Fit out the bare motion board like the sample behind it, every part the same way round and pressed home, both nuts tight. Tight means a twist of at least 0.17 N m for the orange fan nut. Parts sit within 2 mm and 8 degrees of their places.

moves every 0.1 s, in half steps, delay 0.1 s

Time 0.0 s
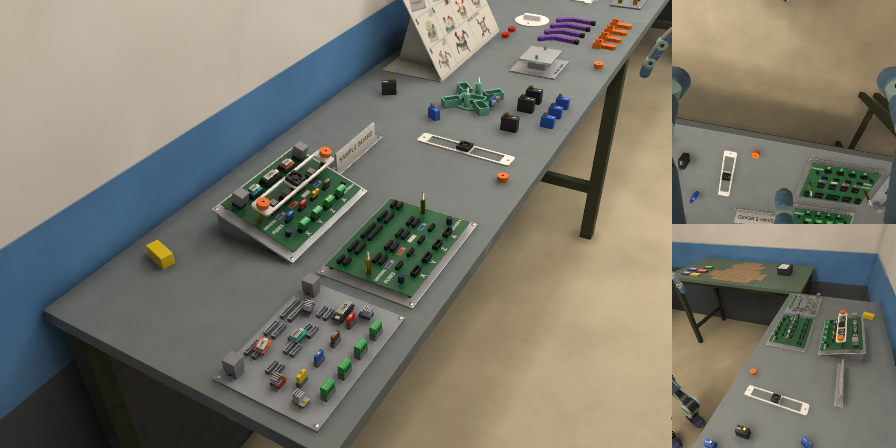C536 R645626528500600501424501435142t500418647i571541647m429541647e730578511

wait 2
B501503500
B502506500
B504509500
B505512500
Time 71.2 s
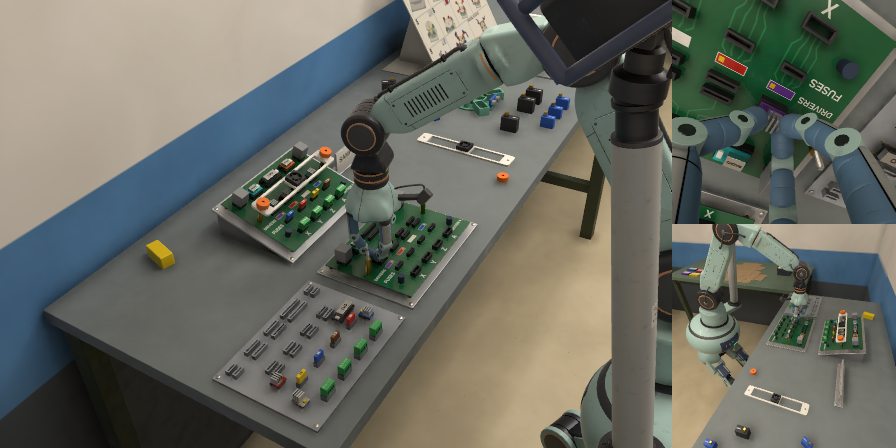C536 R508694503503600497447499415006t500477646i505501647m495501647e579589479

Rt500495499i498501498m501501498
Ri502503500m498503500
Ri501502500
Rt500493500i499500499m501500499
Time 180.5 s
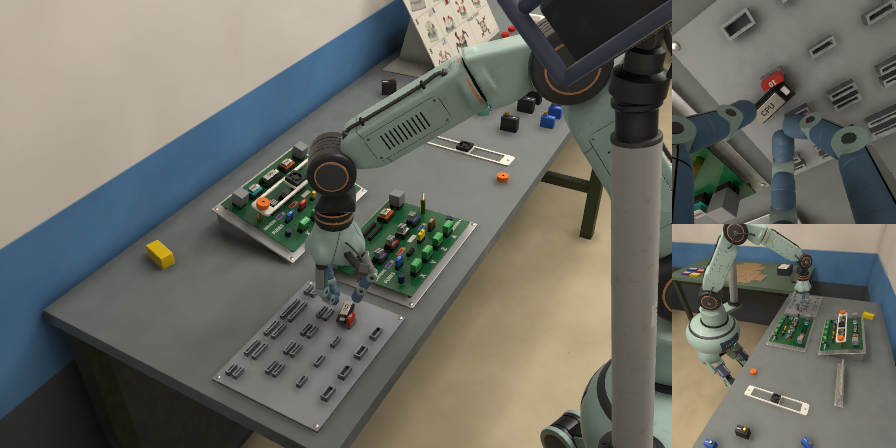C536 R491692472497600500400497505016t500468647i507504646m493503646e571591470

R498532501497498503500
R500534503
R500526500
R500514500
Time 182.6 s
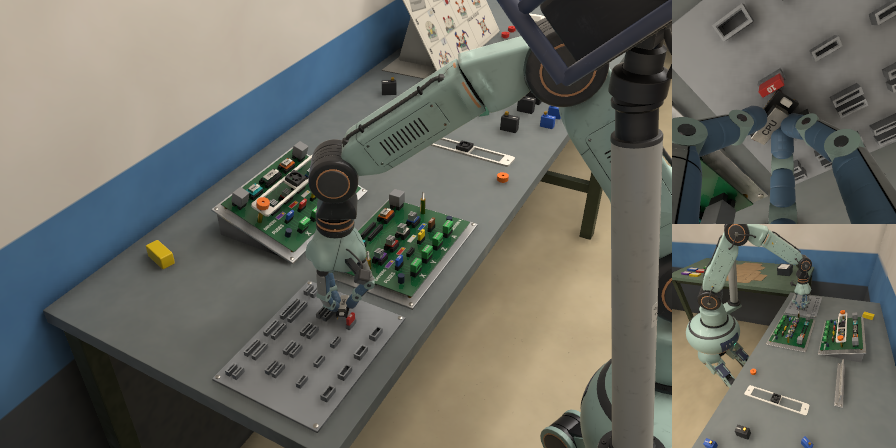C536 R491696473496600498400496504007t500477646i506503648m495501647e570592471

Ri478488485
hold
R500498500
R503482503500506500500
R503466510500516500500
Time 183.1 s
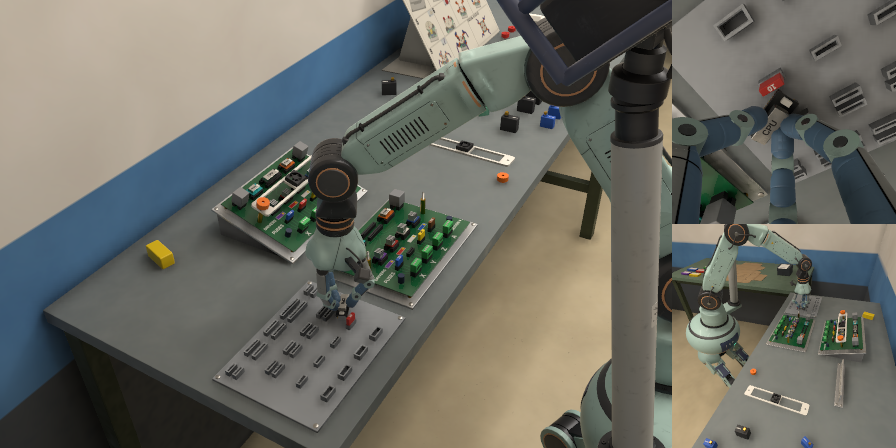C536 R491695473496600498400496504007t500477646i505503648m495502647e571592471

R507460520499542498500
R510462531496568495500
R512466539496584493500
R516472547498592494500
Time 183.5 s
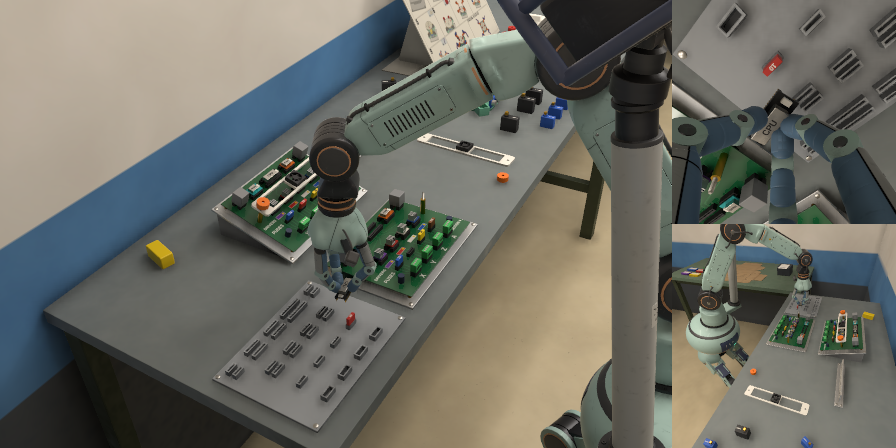C536 R492687477497600498406498534007t500477646i505503648m495502647e574590472

R517478548498594494500
R518482550498596494500
R517488551499596493500
R517490551501594492500
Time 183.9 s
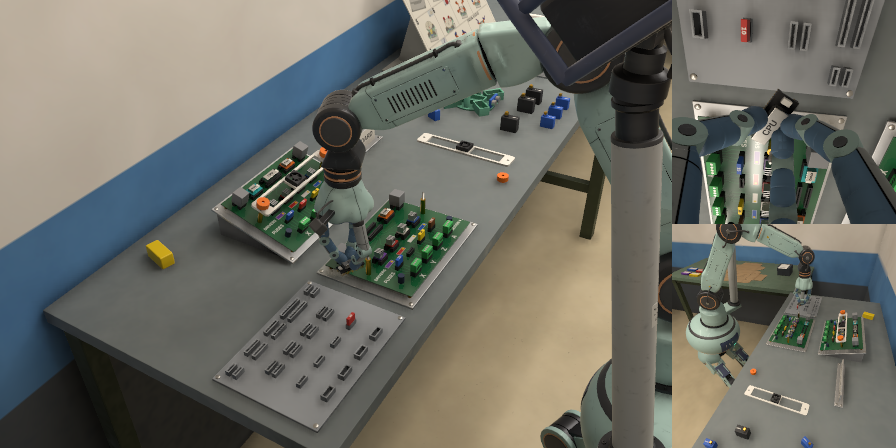C536 R496682487500600497451502587007t500477646i505503648m495502647e577589474

R518492550501596492500
R518496550502596493500
R517498551502594493500
R518500553504594492500
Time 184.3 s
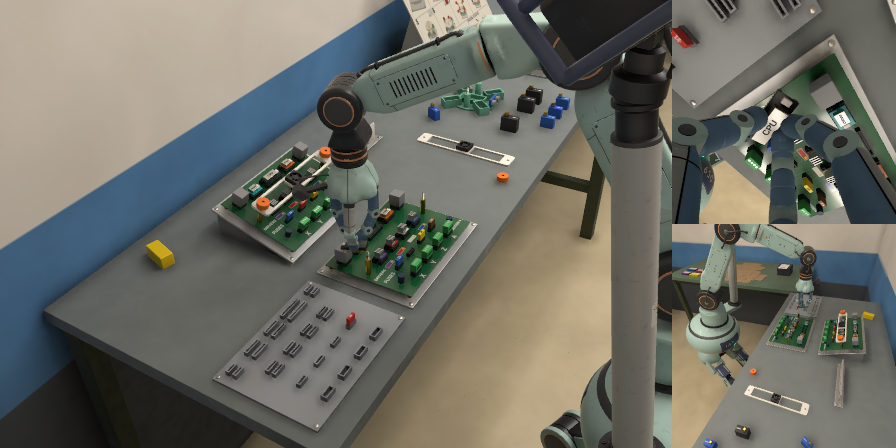C536 R500680498503600497521503598007t500477646i505503648m495502647e578590477

R518502553504596492500
R517504551505596493500
R515508550506594492500
R517512548505594491500
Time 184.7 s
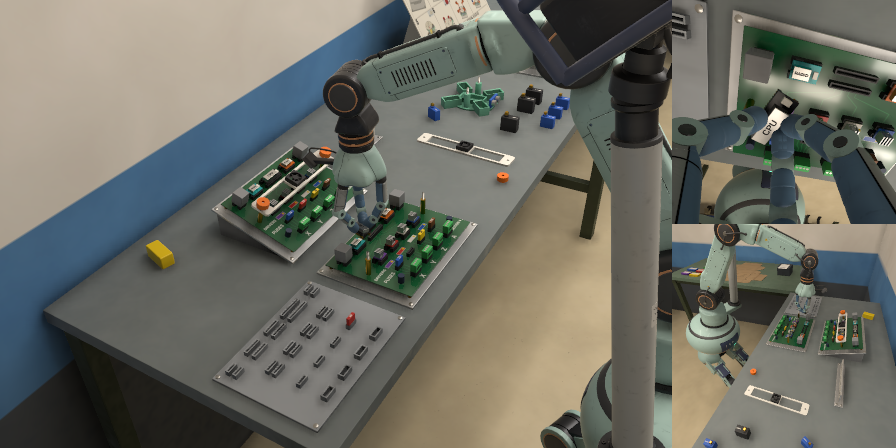C536 R504681510505600496581498559007t500477646i505503648m495502647e577591481

R517516548505596491500
R516518547506594492500
R512522539508586494500
R509520529506562495500
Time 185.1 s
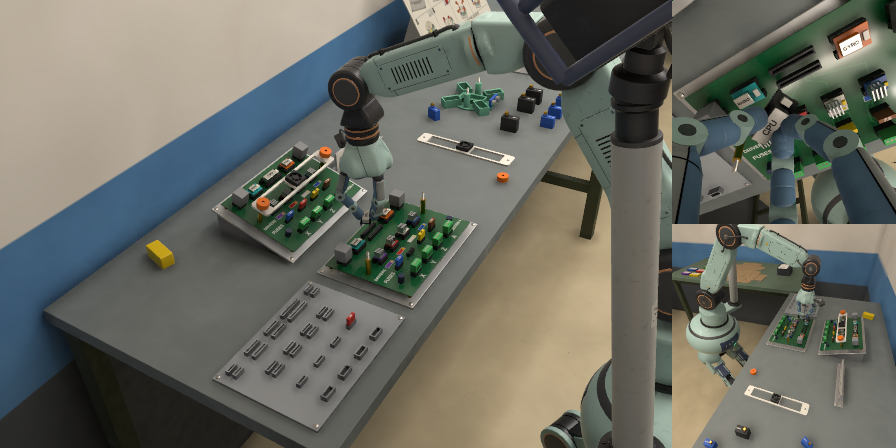C536 R508684521509599495599491491007t500477646i505503648m495502647e576593485

R506512513502528496500
hold
R500500500
R500500500501500502500
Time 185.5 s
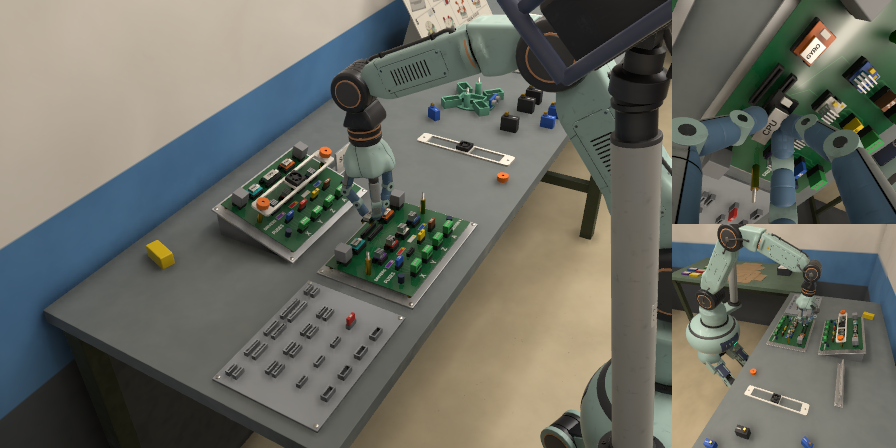C536 R509687524510599494592489463007t500477646i505503648m495502647e575595487

hold
R500498500500500500500
hold
hold
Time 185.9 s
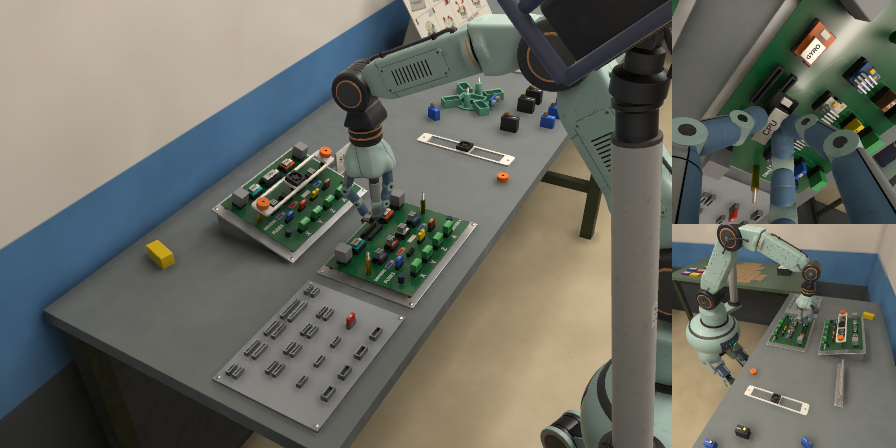C536 R509687525509599495592490463007t500477646i505503648m495502647e575595487

hold
R503500503 B500501500
R505500506 B499503500
R505500509 B498505500
R506500510 B498507500
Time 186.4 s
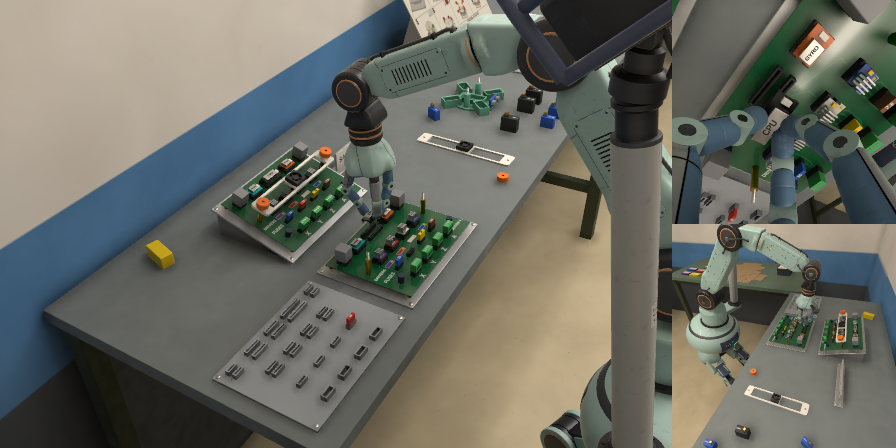C536 R510687525509599495592489463007t500477646i505503648m495502647e575595487

R509500514 B498509500
R511500519 B497511500
R512500521 B496512500
R514500523 B496513500
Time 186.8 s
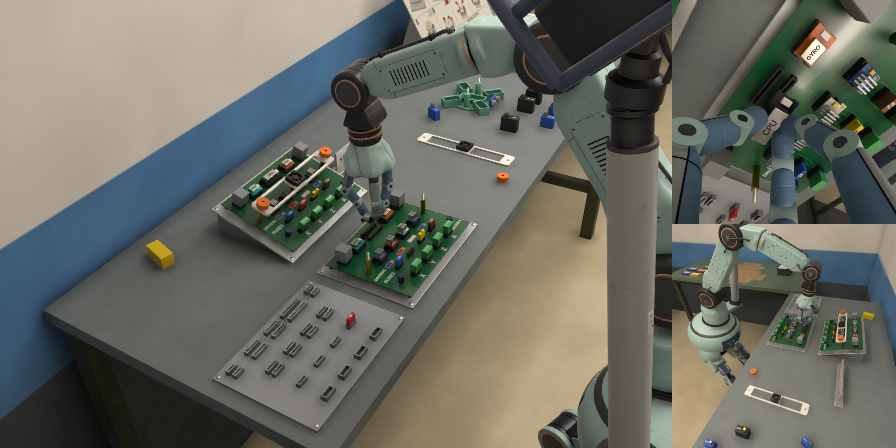C536 R509687525509599495592489463007t500477646i505503648m495502647e573595485

R515500524 B496514500
R516500526 B495514500
R516500526 B495515500
R516500526 B496515500
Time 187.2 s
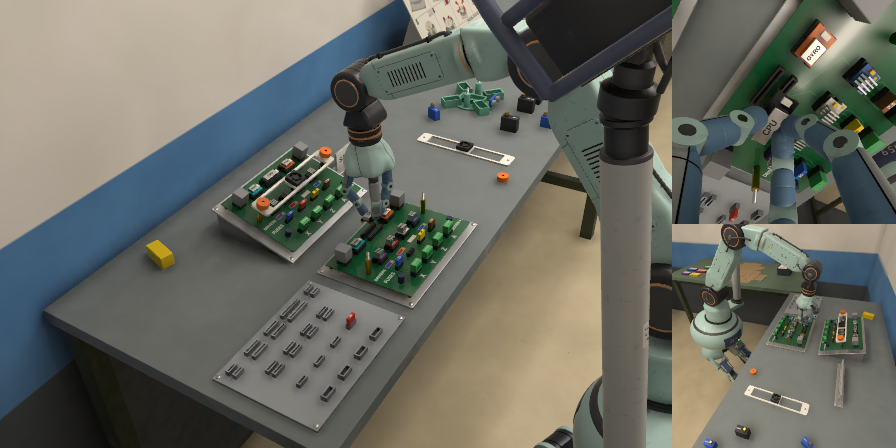C536 R509687525509599494592489463007t500477646i505503648m495502647e571595481

R515500527 B496515500
R515500527 B496514500
R516500523 B496513500
R514500520 B496512500
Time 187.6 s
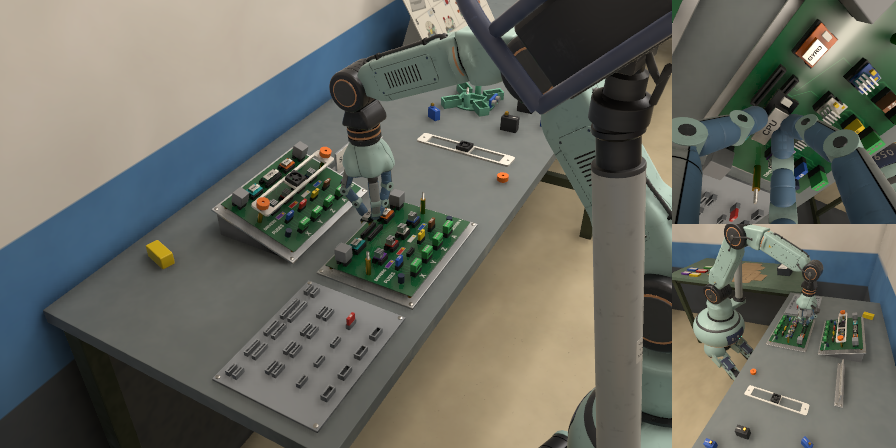C536 R509687525509599494592489463007t500477646i505503648m495502647e568595478

R512500521 B496511500
R510500518 B497510500
R507500512 B498508500
R506500510 B498505500
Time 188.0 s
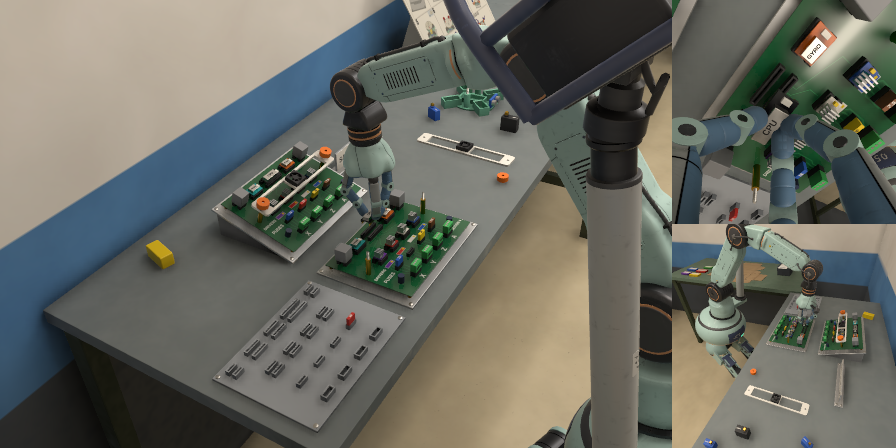C536 R509687524509599495592489463007t500477646i505503648m495502647e566596475

R504500507 B499503500
hold
hold
hold
